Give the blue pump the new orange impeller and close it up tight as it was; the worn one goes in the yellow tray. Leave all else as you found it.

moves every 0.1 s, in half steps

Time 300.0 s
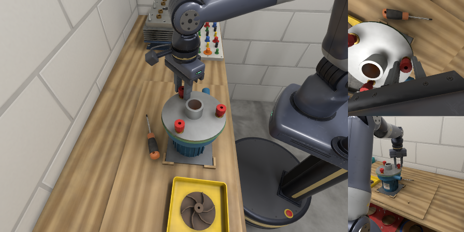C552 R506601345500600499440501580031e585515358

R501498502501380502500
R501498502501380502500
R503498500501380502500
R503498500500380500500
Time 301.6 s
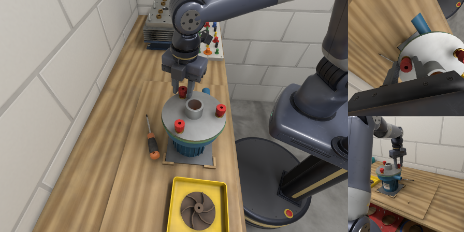C552 R506601345500600500594500465035e586515358

R503500500503380500500
R503498500501380502500
R503498500500398500465
R501498502500480500500
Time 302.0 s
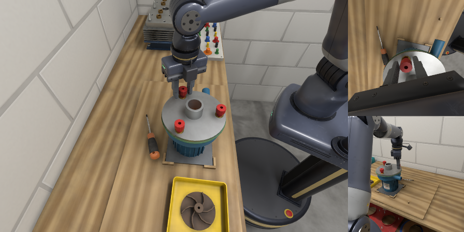C552 R506601345500600500592500540035e586515358

R501498502500568500500
R501498502498612501500
R501498502498620501500
R501498502498622501500
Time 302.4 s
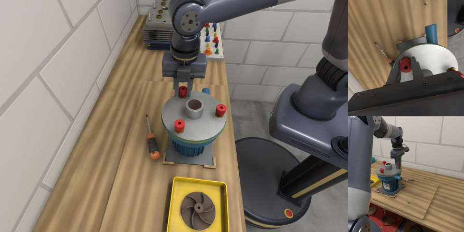C552 R506601345500600500600500494025e585515358

R501498502498622501500
R501498502498620501500
R501498502498620501500
R501498502498620501500
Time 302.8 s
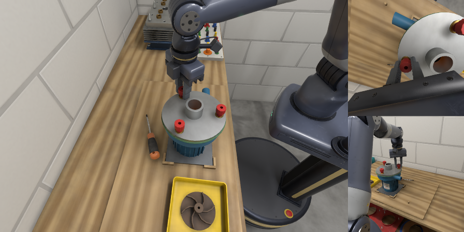C552 R506601345501600501547500412025e585515358

R501498502498620501500
R501498502497620503500
R501498502498620504500
R501498502500624503500
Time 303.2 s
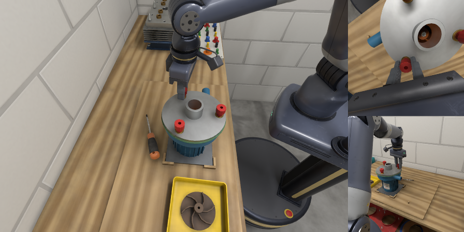C552 R506601345501600500471501404025e585515358

R501498502498616501500
R501498502498604501500
R501498502500588503500
R501498502500584503500
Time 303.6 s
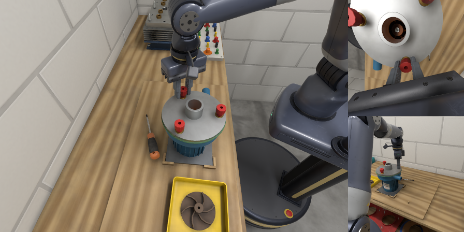C552 R506601345501600500408501462025e585515358

R501498502500582503500
R501498502500580503500
R501498502500580503500
R501498502500580503500
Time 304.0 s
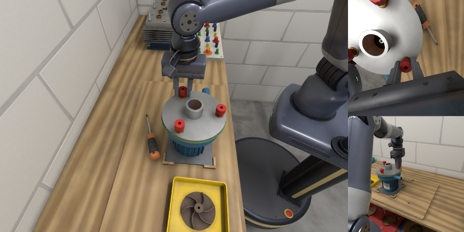C552 R506601345501600500402501521025e585515358

R501498502500580503500
R501498502500580503500
R501498502500578503500
R501498502500478500500
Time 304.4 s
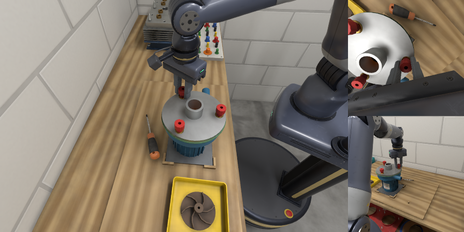C552 R506601345501600500425501566025e585515358

hold
hold
hold
hold
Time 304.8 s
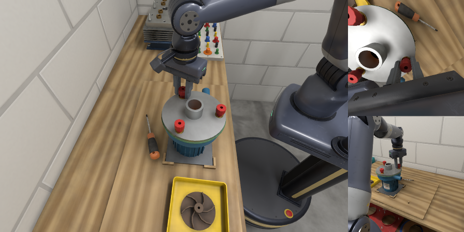C552 R506601345501600500415501553025e585515358

R503498500500496500510
hold
hold
hold
R501492502
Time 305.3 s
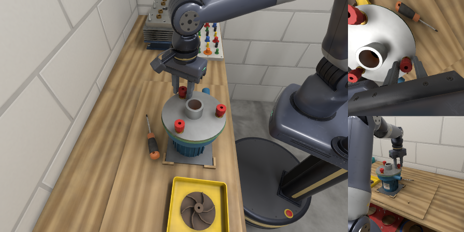C552 R506601345501600500415501552035e585515358

R501472502
R504448502
R507426502
R519418505500500500525
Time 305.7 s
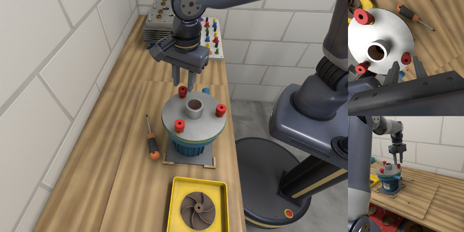C552 R506591345501600500414501552035e588513358

R547428510
R573442515
R589464516
R592480517
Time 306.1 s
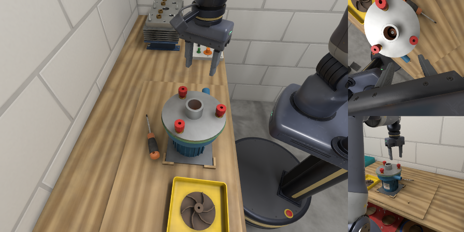C552 R520579347501600500414501552060e602506360

R589486516
R581488516
R559490511
R538494508
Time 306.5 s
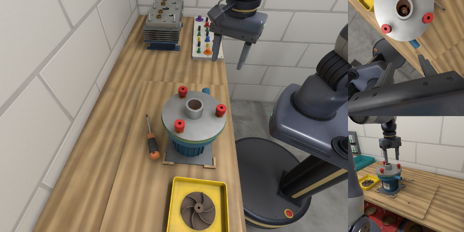C552 R536576350500600500414500552060e618502363

R517498504
hold
hold
R501498502
